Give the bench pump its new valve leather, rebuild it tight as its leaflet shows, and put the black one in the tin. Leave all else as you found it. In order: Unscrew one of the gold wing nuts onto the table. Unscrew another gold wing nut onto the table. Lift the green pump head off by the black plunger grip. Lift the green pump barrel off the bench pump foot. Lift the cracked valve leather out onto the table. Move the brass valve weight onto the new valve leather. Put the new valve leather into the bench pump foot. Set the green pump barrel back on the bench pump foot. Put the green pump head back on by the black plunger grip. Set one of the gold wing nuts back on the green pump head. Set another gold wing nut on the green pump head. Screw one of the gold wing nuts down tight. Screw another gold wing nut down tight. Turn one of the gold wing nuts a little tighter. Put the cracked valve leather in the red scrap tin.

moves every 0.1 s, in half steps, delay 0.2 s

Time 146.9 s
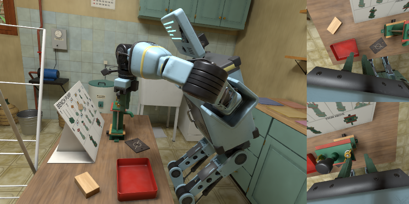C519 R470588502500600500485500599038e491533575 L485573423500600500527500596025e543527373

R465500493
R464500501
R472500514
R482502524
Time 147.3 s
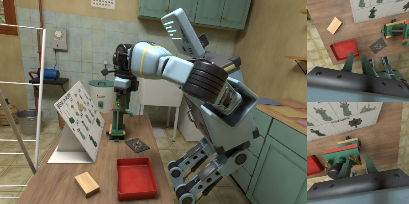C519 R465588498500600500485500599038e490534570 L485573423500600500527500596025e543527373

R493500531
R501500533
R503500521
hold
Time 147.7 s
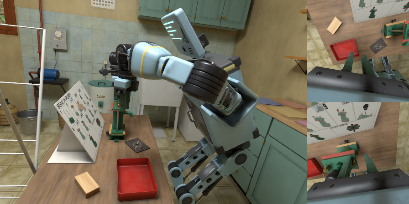C519 R461588502500600500485500599038e490535573 L485573423499600500527500596025e543527373

hold
hold
hold
hold
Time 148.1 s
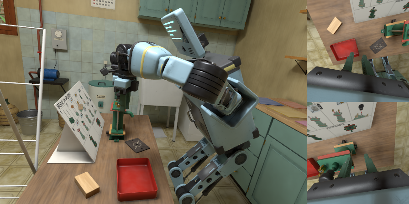C519 R461588505500600500485500599038e491535575 L485573423500600500527500596025e543527373

R513500506
R529500510
R537500508e507490519
R536500499
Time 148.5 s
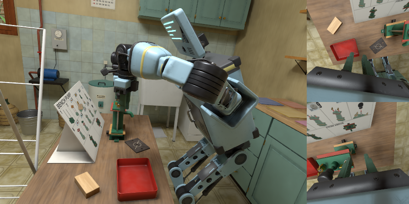C519 R463588505500600500486500599038e491535576 L484574423500600500527500596025e543527373

R528500486
R518500476
R507500467
R497500467
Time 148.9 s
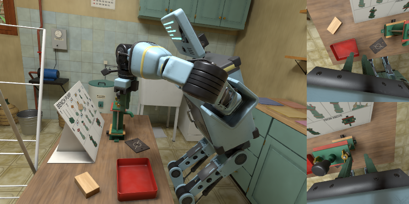C519 R470588504500600500486500599038e492533578 L485573423500600500527500596025e543527373

R482500473
R470500481500496500490
R480502487500478500500
R491500491500458500494
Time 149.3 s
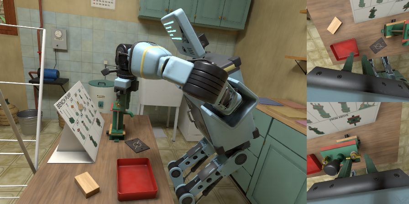C519 R468588498500600500485500599037e491534572 L485573423499600500527500596025e543527373

R499500492500454500500
R501500494500462500476
R501500496500478500500
hold
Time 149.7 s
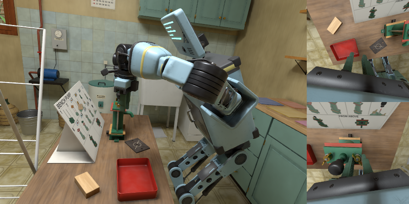C519 R466588496500600500459500591018e490535569 L484573423500600500527500596025e543527373

hold
R500500500500506500500e502492500
R500500500500536500500e504488503
R500500500500570500500
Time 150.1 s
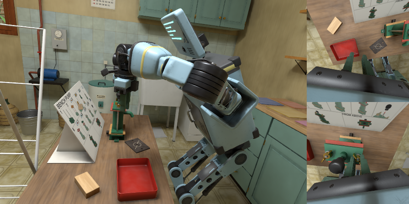C519 R466588496500600500453500588016e490536569 L485573423500600500527500596025e543527373

R500500500500586500500
R500500500500590502500
R500500500500590502500e504484499
R500500500500590500500
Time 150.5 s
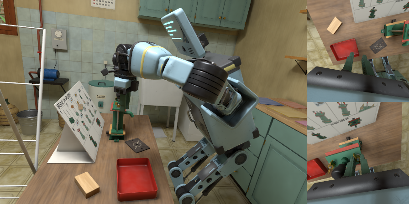C519 R466588496500600500502500600016e490534569 L485573423500600500527500596025e543527373

R500500500498590500500
R500500498500584500500
R500500498500554500500e504488499
hold
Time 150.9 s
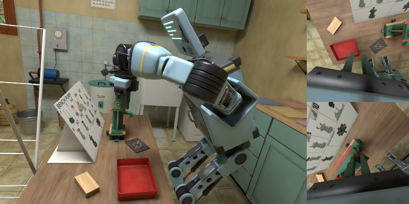C519 R466588496500600500563500578016e491531569 L485573423500600500527500596025e543527373

hold
hold
R500500500500530500500
R500500500500558500500
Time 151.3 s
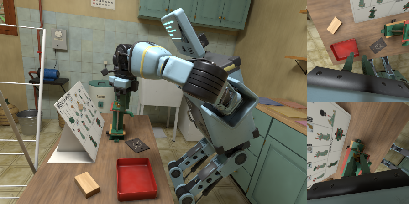C519 R466588496500600500574500567016e492529568 L485573423500600500527500596025e543527373

R500500500500568500500
R500500500500570500500e506484499
R500500500500572500500
R500500500500566500500
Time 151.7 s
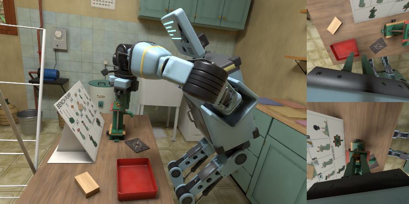C519 R466588496500600500594500534017e492528568 L485573423500600500527500596025e543527373

R500500500500544500500
hold
hold
hold
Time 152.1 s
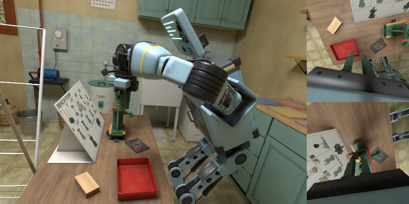C519 R466588496500600500600500499017e493526568 L485573423500600500527500596025e543527373

R500500500500530500500
R500500500500554500500
R500500500500562500500
R500500500500564500500e507482495
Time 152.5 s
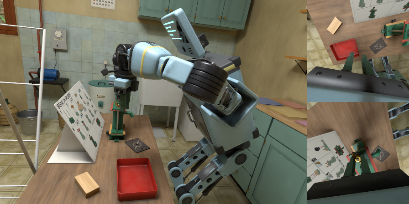C519 R466588496500600500599500486017e493526567 L485573423500600500527500596025e543527373

R500500500500566500500
R500500500500562500500
R500500500500542500500
R500500500500522500500
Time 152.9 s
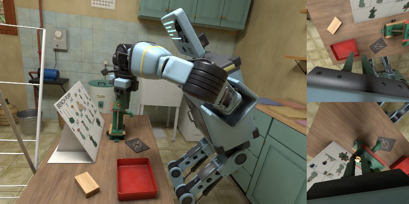C519 R466588496500600500585500448017e494523567 L485573423499600500527500596025e543527373

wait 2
R500500500500512500510
R500500500500510500507
R500500500500510500500
hold
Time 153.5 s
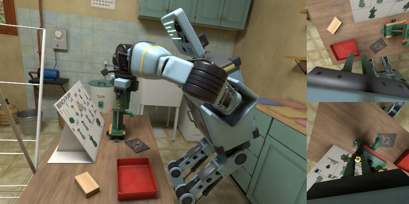C519 R466588496500600500580500440018e494522567 L484573423500600500527500596025e543527373

hold
hold
hold
hold
